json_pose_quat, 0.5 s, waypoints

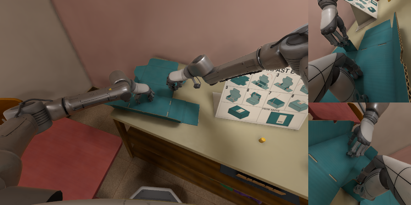R 699 -69 69, 22 -3 -98, 13 99 0, 0, tips 17 43 134, 24 56 135, 5 55 134, -12 54 131. L 634 96 19, 7 0 -100, -46 89 -3, 51, tips 13 -17 133, 25 -84 135, 7 -84 135, -11 -84 131. Base. Head 4 52. Camera 127 5 663, 61 4 -79, 7 -100 0
{"right": {"position": [0.699, -0.069, 0.069], "rotation": [0.109, 0.065, 0.992, -0.010], "gripper": 0.000, "thumb": [0.017, 0.043, 0.134], "index": [0.024, 0.056, 0.135], "middle": [0.005, 0.055, 0.134], "ring": [-0.012, 0.054, 0.131]}, "left": {"position": [0.634, 0.096, 0.019], "rotation": [0.033, -0.235, 0.971, -0.007], "gripper": 0.051, "thumb": [0.013, -0.017, 0.133], "index": [0.025, -0.084, 0.135], "middle": [0.007, -0.084, 0.135], "ring": [-0.011, -0.084, 0.131]}, "base": [0.000, 0.000, 0.000], "head": [0.070, 0.909]}

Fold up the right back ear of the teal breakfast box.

{"right": {"position": [0.680, -0.065, 0.071], "rotation": [0.237, 0.068, 0.969, -0.018], "thumb": [0.020, 0.082, 0.112], "index": [0.020, 0.032, 0.123], "middle": [0.005, 0.047, 0.129], "ring": [-0.011, 0.048, 0.128]}, "left": {"position": [0.634, 0.096, 0.005], "rotation": [0.032, -0.234, 0.972, -0.012], "gripper": 0.037, "thumb": [0.014, -0.030, 0.132], "index": [0.025, -0.077, 0.135], "middle": [0.007, -0.080, 0.135]}, "base": [0.000, 0.000, -0.001]}
